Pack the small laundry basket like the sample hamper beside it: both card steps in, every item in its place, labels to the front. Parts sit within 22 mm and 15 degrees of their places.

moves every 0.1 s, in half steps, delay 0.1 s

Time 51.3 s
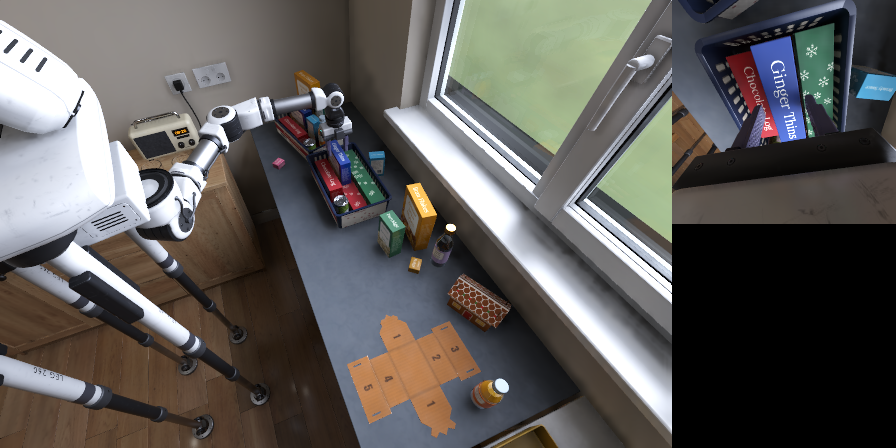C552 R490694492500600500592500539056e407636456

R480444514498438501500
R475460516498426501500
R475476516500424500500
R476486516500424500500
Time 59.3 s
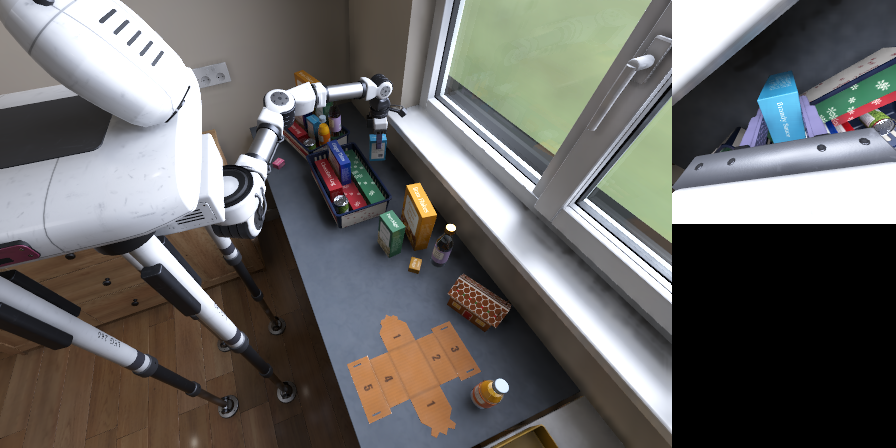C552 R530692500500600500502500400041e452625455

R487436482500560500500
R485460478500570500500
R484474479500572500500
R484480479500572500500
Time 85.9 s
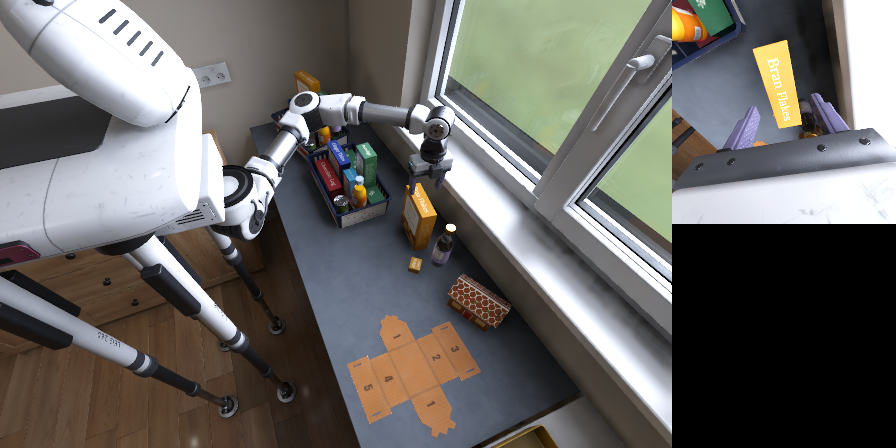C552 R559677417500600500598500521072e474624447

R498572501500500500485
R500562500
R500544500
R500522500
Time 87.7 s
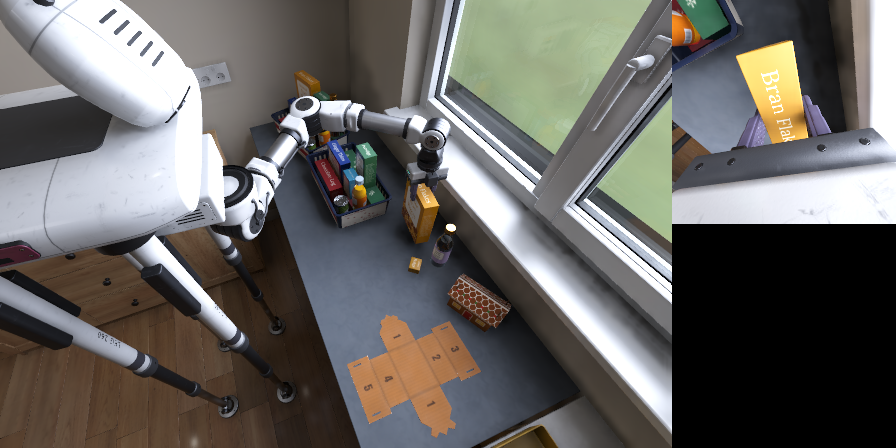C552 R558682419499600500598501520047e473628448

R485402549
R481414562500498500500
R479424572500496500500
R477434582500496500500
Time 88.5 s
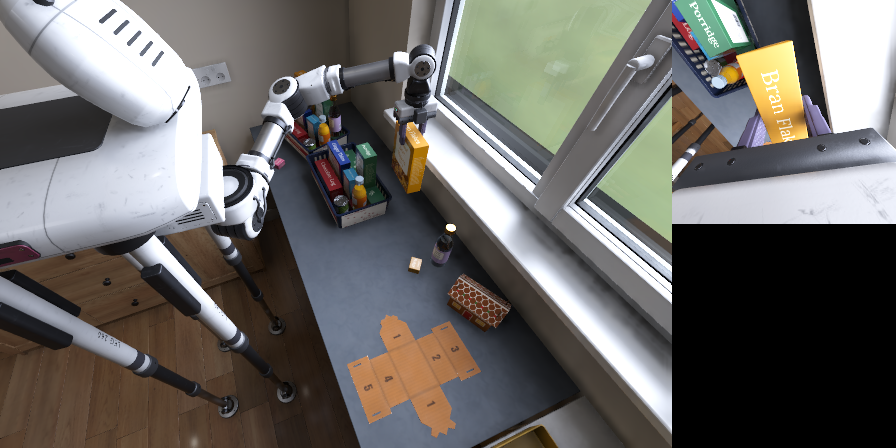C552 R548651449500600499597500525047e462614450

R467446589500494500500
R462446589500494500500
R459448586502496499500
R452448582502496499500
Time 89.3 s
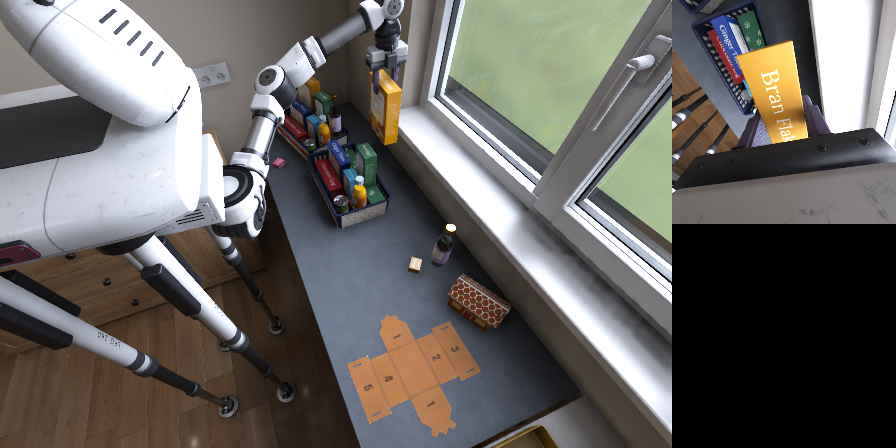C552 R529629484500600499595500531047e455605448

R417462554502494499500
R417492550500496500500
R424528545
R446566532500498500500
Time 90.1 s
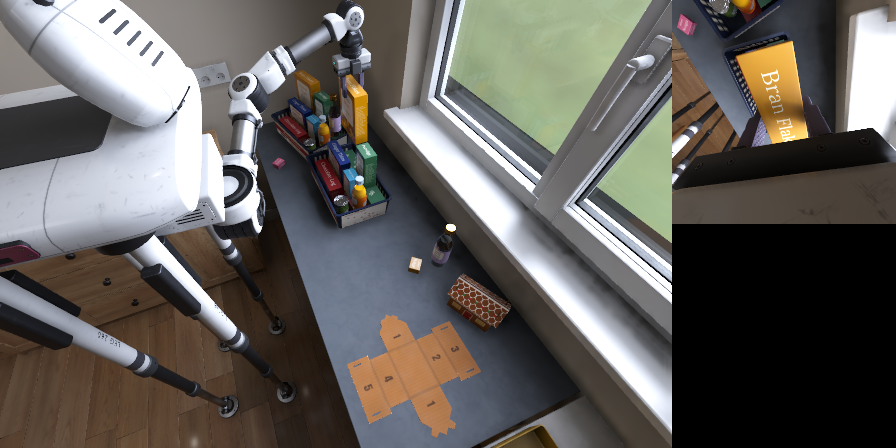C552 R506644499500600500594500535047e434612453

R500560500
R499530498
hold
hold
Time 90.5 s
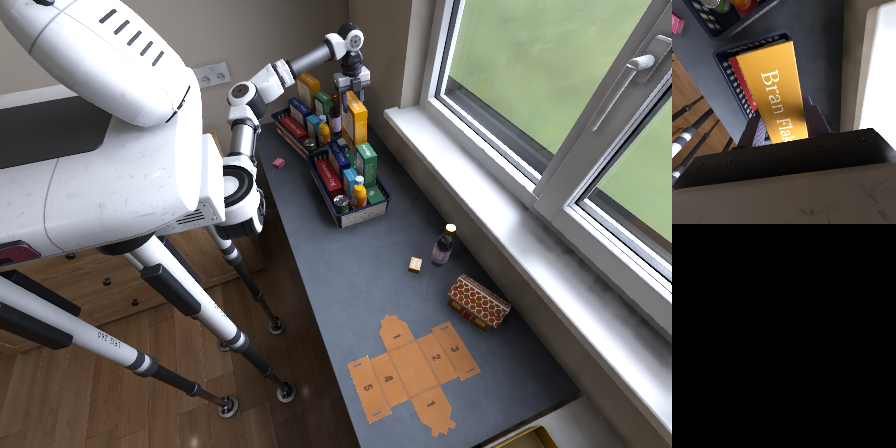C552 R506655499500600500594500535047e430619456

hold
hold
R496520500500498500500
R492544497
R493562499
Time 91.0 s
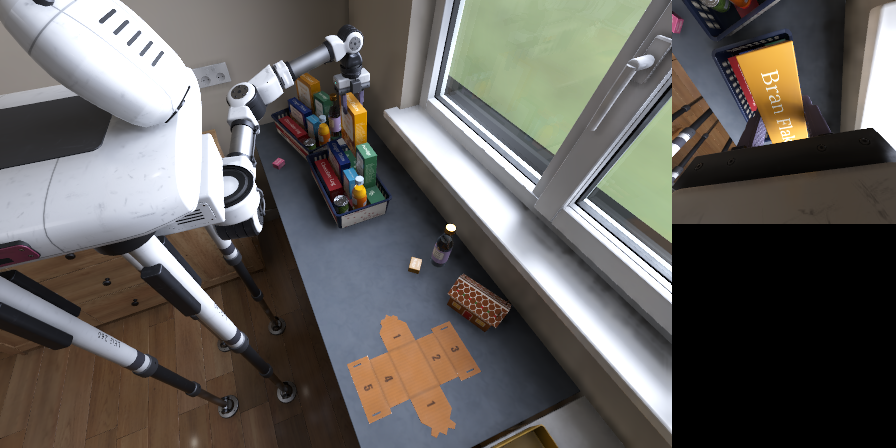C552 R505658499500600500593500536047e429619456

R498568501
R498566501
R499554498
R499538498
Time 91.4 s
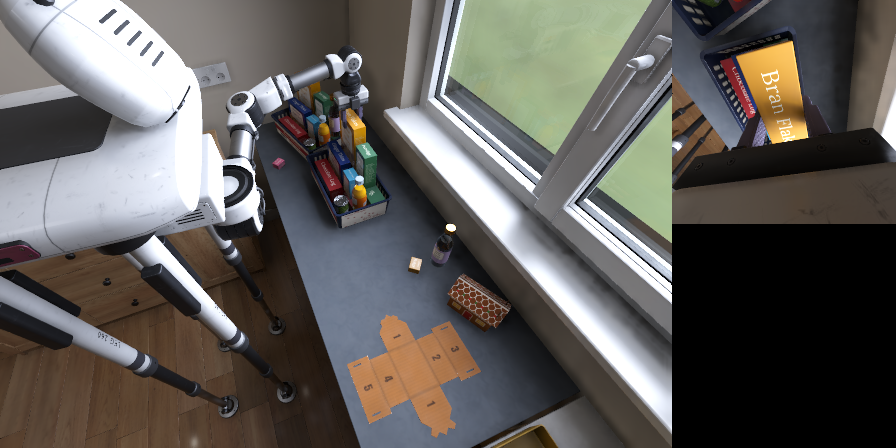C552 R505672499500600500593500536047e426626457

R500526500500500500515
R500512500
R500506500
hold
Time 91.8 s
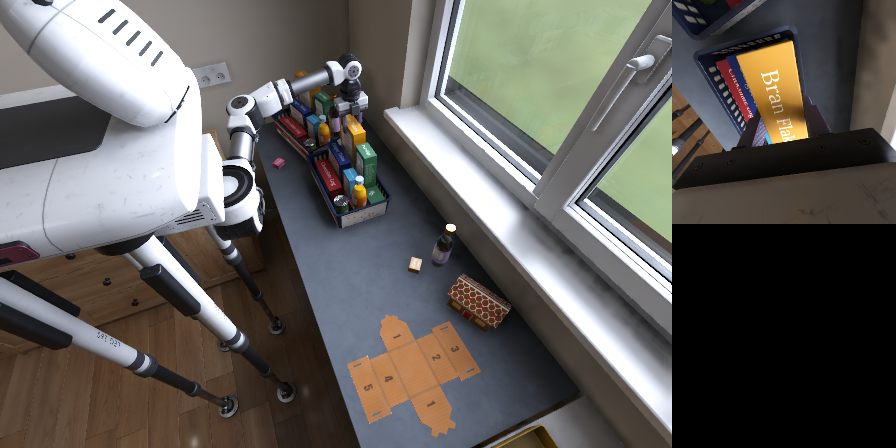C552 R505676498501600500593499536052e425629458

hold
hold
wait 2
R500480500
R500458500
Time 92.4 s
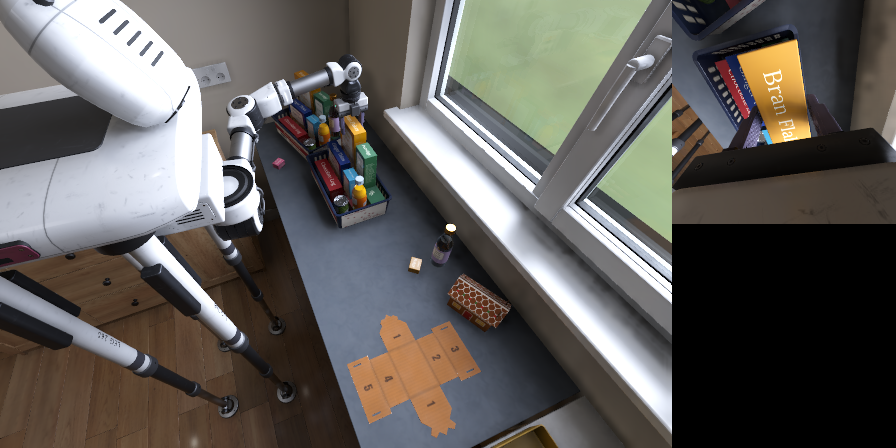C552 R505677498501600500593499536062e425629458

R501440497
R506436489498500501491
R524446462
R544462433
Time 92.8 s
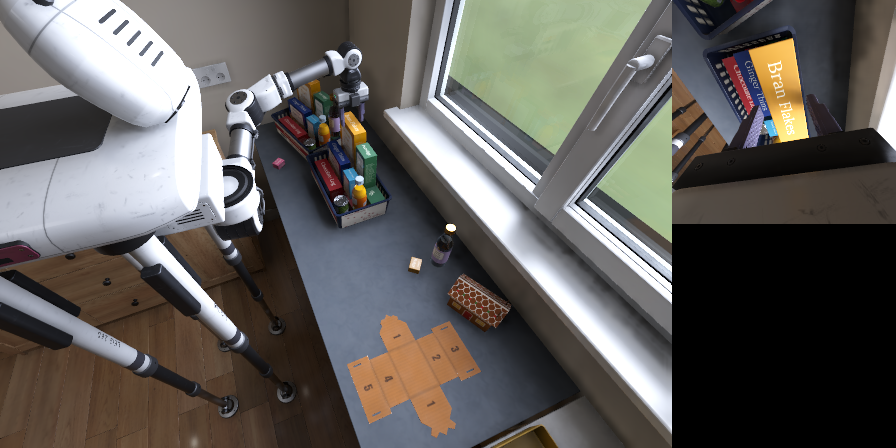C552 R505666498500600500593500536062e427624457

R553486415
R557504409
R559512408
R559512408500498500500
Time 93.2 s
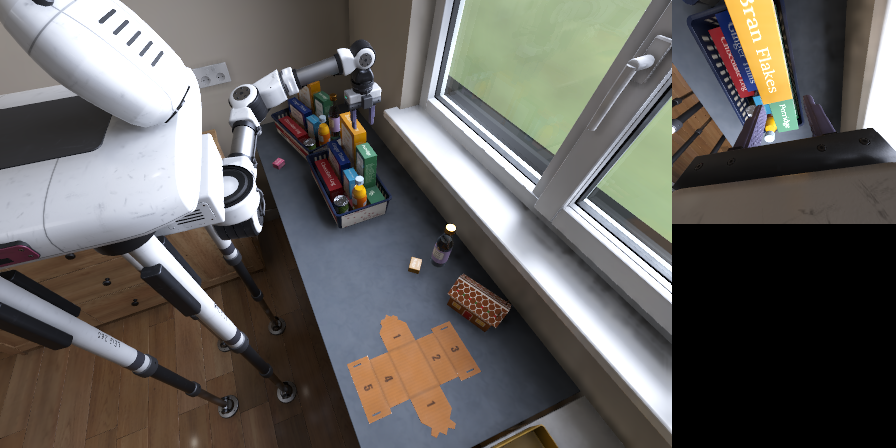C552 R516662481500600500593500536053e431621456

R558512407
R558512407
R557512409
R559512408
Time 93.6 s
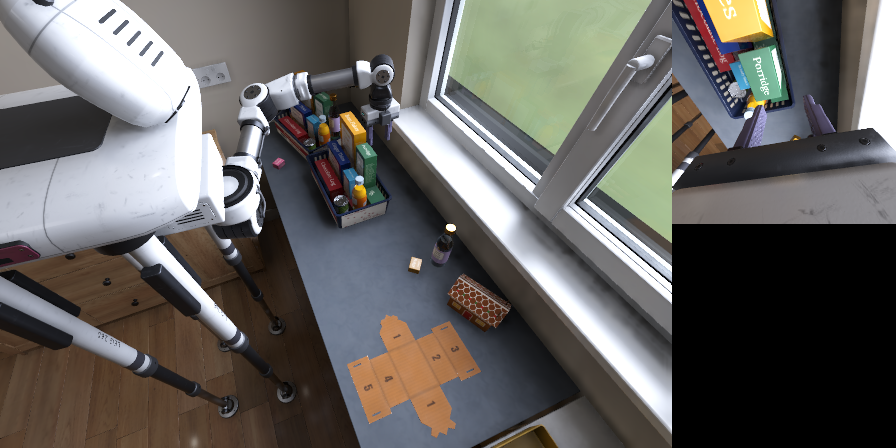C552 R528664462500600501593500537053e439620456

R559514408498500501500
R556514407
R557512409
R559510408499498498500
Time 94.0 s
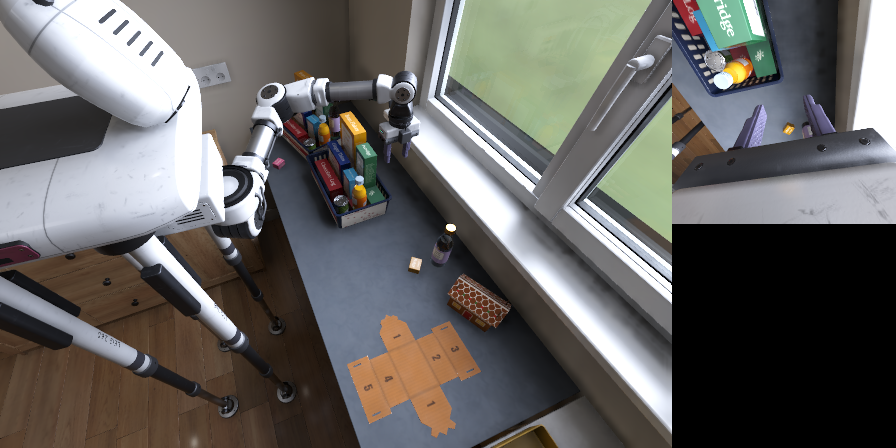C552 R540667442500600500593500537053e452620454

R559512408
R558514407
R559512408
R559512408500500500500
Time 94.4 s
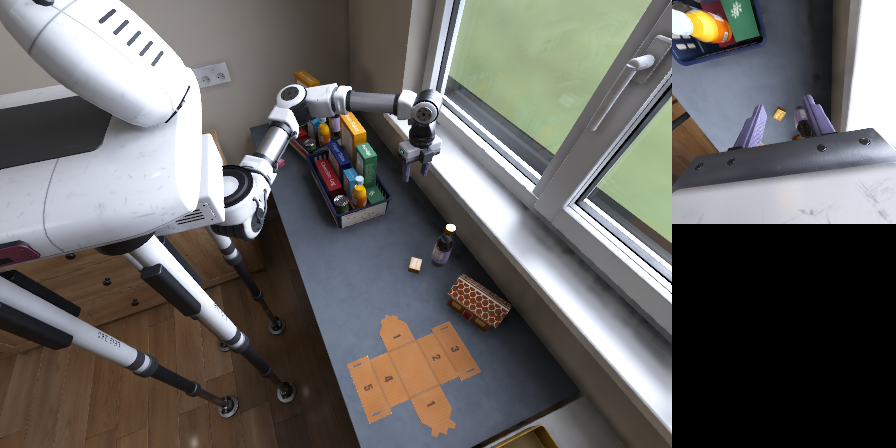C552 R553670423500600500592500538053e467620449

R557512409
R557512409
R557512409
R555512410500498500500
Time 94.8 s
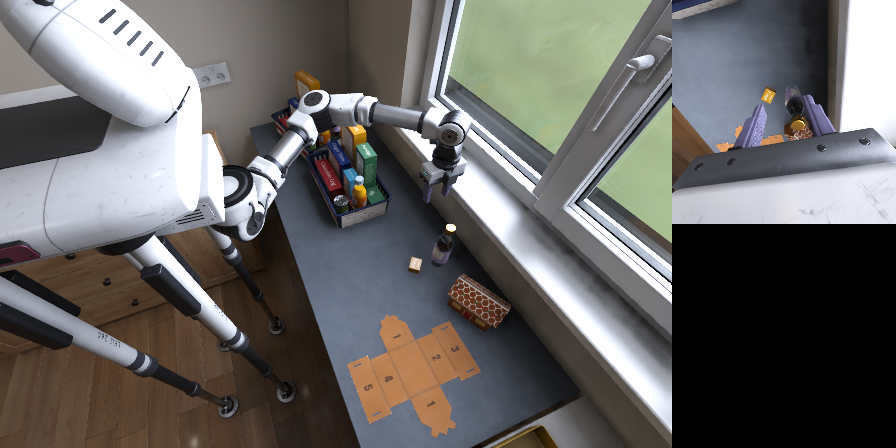C552 R565672403500600500592500538053e484620440

R545510426
R533506447
R519504474499500498500
hold
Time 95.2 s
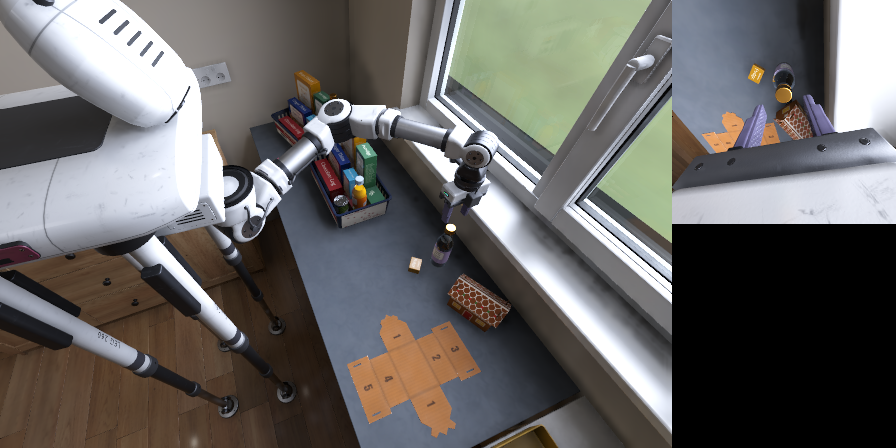C552 R575674387499600500592500539053e496621430

R500500500
hold
hold
hold
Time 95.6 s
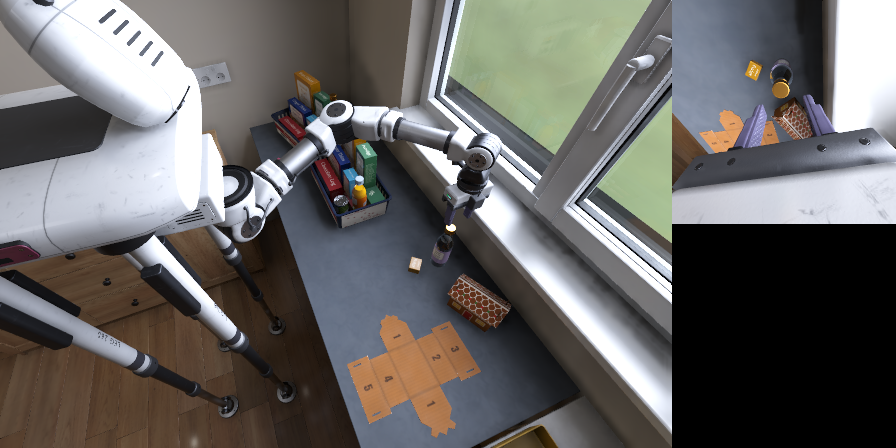C552 R576675386500600500592500539053e497621429

R495518504
R493540508
R493558508
R495564504500500500485
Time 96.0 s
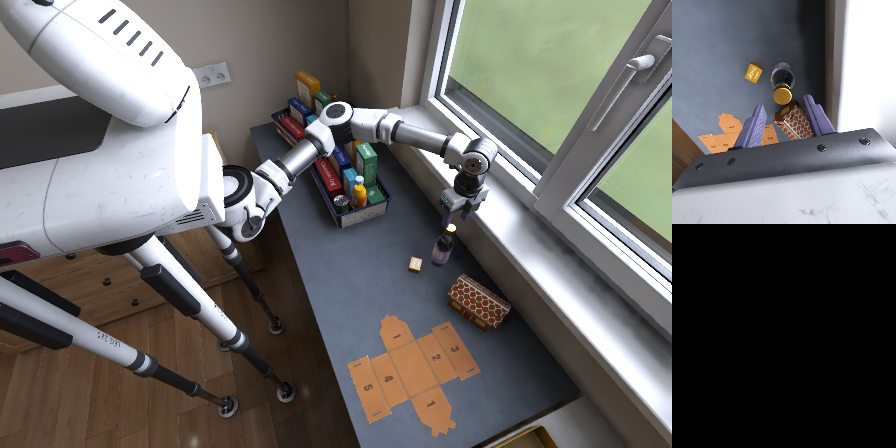C552 R575680387500600500592500539053e496623431

R497554504
R501538502
R500520500
hold
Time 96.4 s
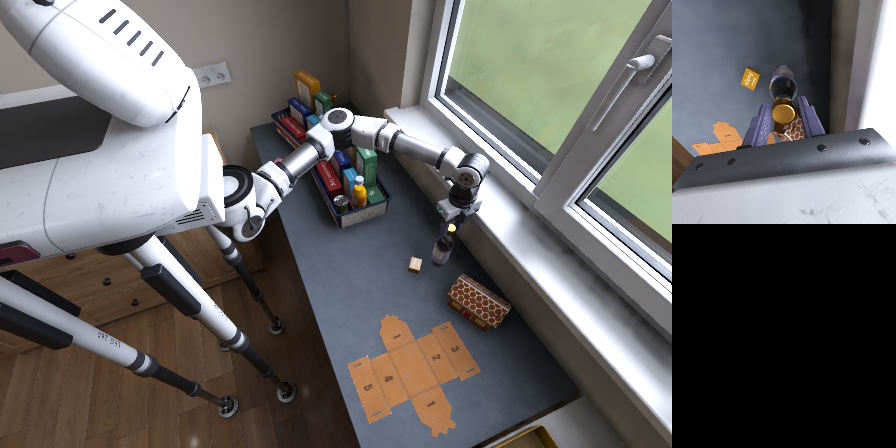C552 R575690388500600500592500539038e496628432

R500500500
R500500500500500500487
hold
R500500500
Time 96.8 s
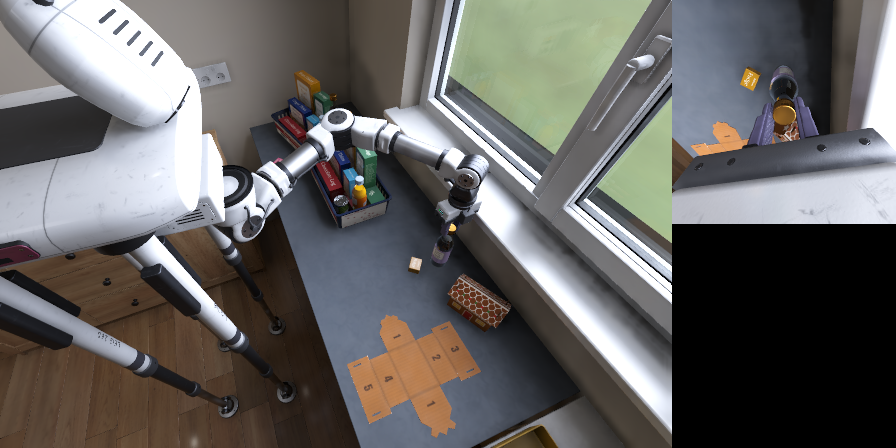C552 R574691388500600500592500539028e496629432

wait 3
R499474503500500500492
R494444507
R484416518500504500500
R471404533500506500500
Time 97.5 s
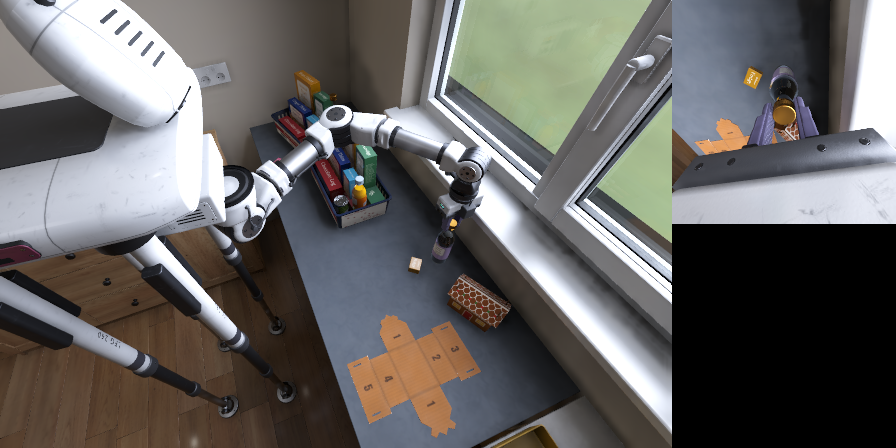C552 R574683389500600500592500539028e495626432

R458412551500508500500
R445430566499510498500
R437448578499512498500
R433458582500512500500
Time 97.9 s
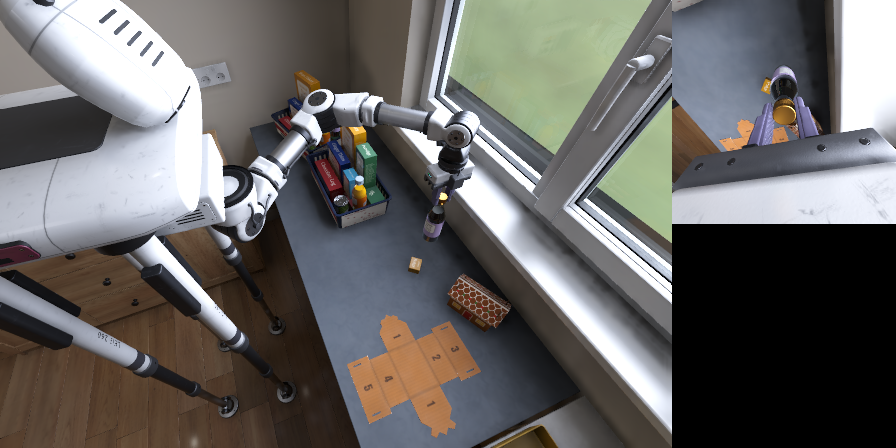C552 R564667401500600500595500532028e485618438

R433464582501512502500
R433464582501512502500
R433464582500512500500
R431464583500512500500
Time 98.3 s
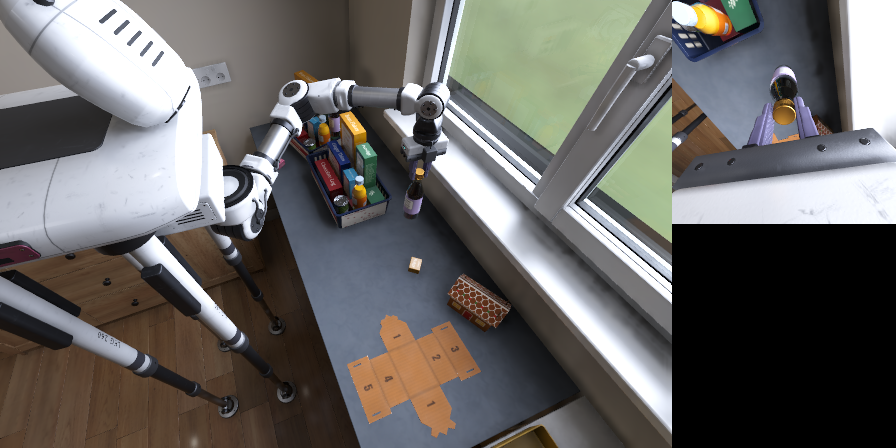C552 R550659418500600500597500524028e468615447

R431464583500514500500
R431464583502514499500
R433464582502512499500
R435466579500512500500
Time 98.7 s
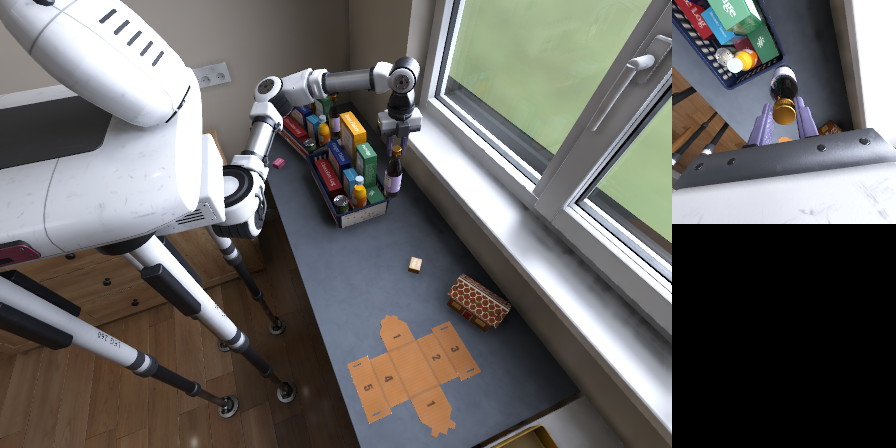C552 R535652436500600500599500514028e451615453

R447472565500510500500
R461478549500508500500e459494502
R479488525e477490498
R493494508e490492498
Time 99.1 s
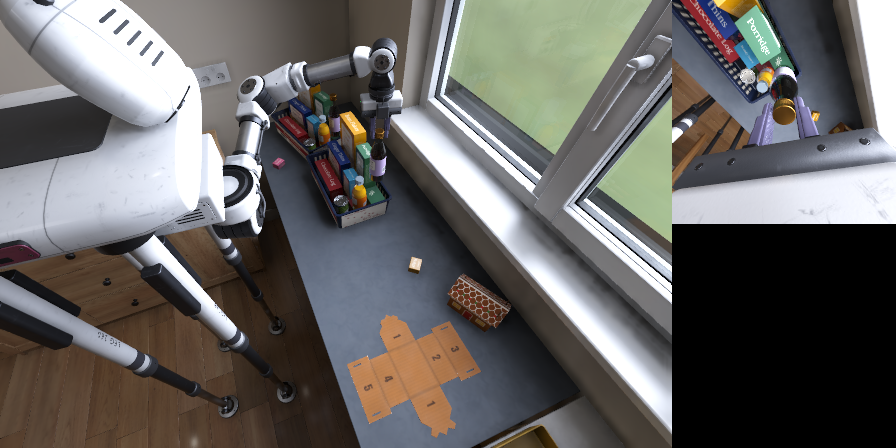C552 R524647449500600500600500507028e439614454

hold
hold
R504524500
R506550499
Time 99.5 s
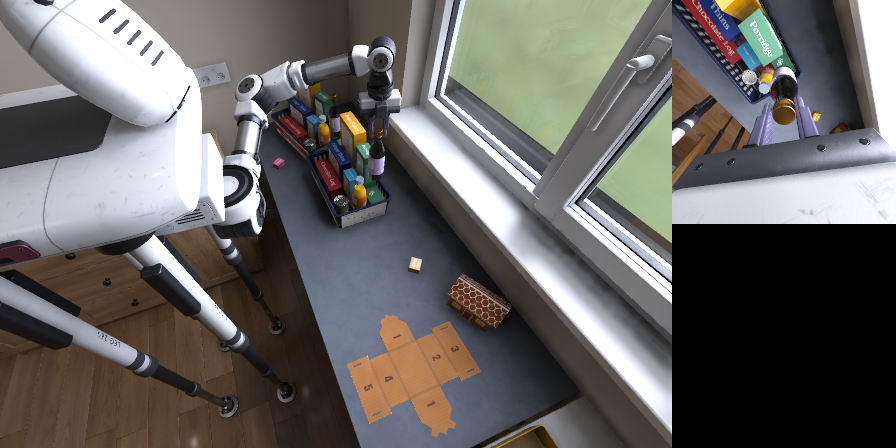C552 R524647449500600500600500507028e438613454

R506570499
R502574499
R500572500
R498564501
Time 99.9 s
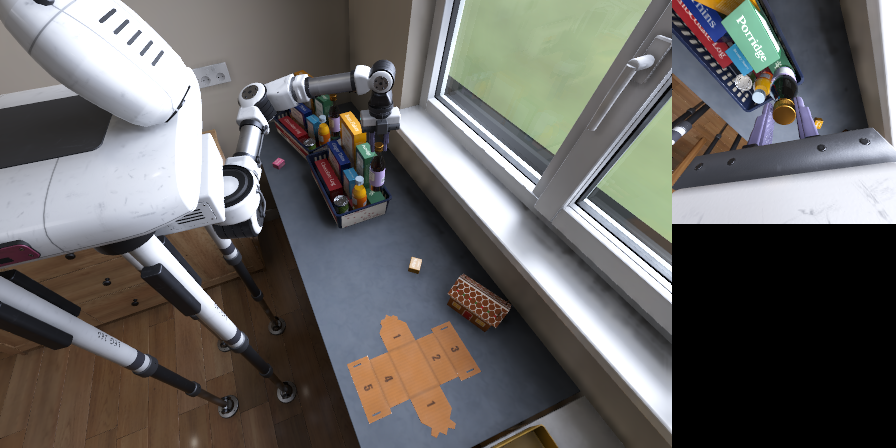C552 R525663449500600500600500507028e437620456

R499546498
R499530498500500500515
R500514500
hold
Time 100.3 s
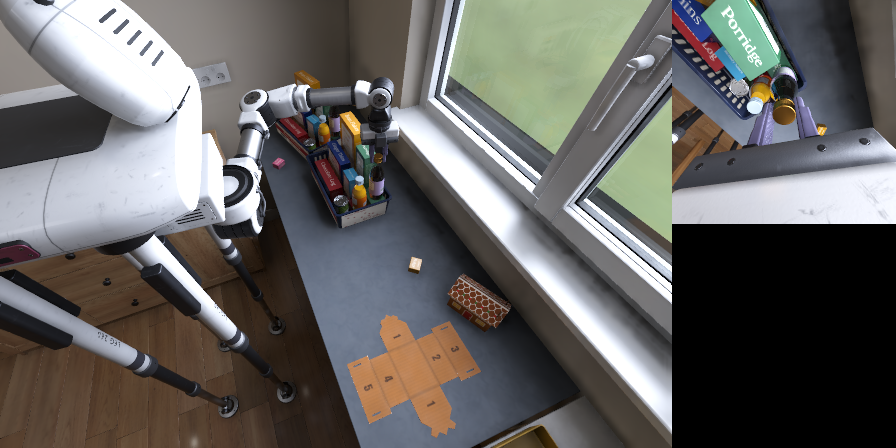C552 R525672449500600500600500507028e436626457

R500502500
hold
hold
hold
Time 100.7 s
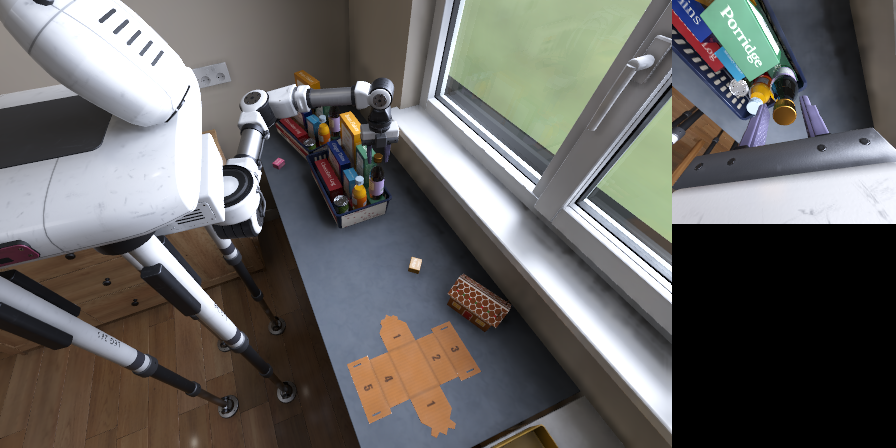C552 R525672449500600500600500507043e436626457

hold
R500480500
R498458501
R492436502499504498500
R486430504499508498500
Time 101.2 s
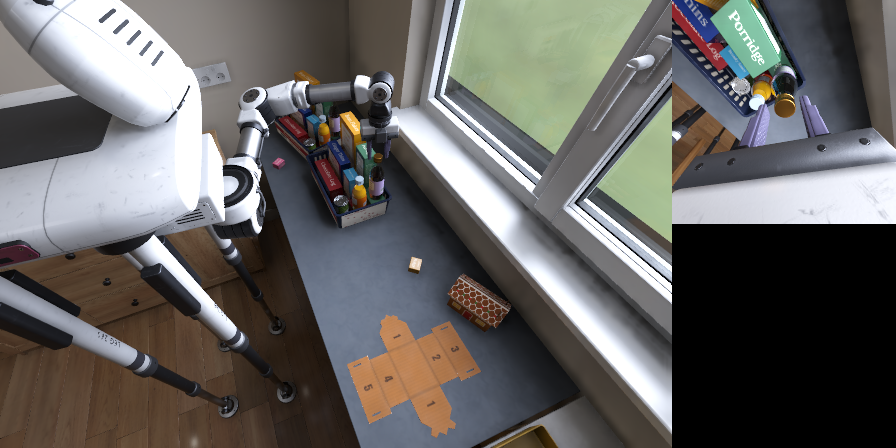C552 R525666449500600500600500507043e436624457

R489452505e497496499
R496482502e507526506
Re511540508
R483490506503512496540e484514503
